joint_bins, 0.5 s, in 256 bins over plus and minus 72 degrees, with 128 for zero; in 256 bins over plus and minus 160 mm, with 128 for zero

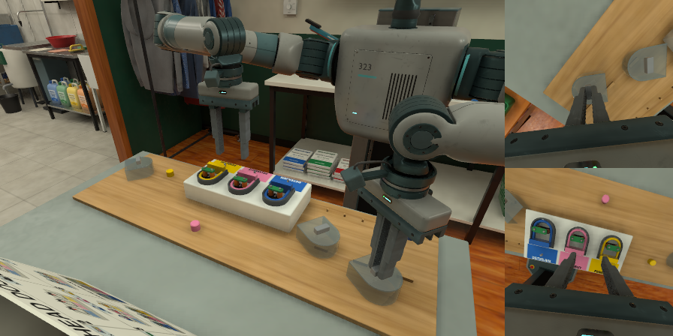R joints 110 52 -96 126 -75 91 61, 479 -245 998, 1 0 -100, 21 -98 0, 57. L joints 95 36 -93 111 -86 89 41, 557 147 915, 0 0 -100, -56 -83 0, 12. Torso joints 634. Camera 971 186 1327, -69 -52 -50, -59 81 -3

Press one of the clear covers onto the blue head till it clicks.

127 151 127 110 121 137 55 56 137 120 134 126 138 134 122 0 128
